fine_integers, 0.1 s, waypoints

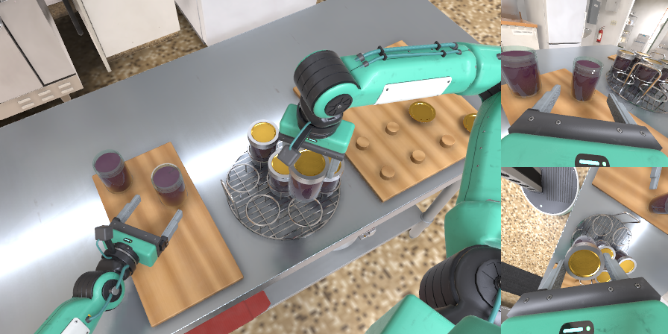R 384 -326 240, 1 0 -100, 95 31 1, 72. L 616 -115 67, 33 -91 -24, -94 -34 0, 92. Base. Camera 194 31 882, 35 -38 -86, -75 -66 -2
38350,-32634,23950,18471,25396,108,7227,61579,-11466,6678,16630,-11677,13055,9236,0,0,0

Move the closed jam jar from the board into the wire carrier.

37395,-33434,24030,18360,25487,11,6264,61660,-11400,6623,16618,-11800,12989,9301,-13,44,-2
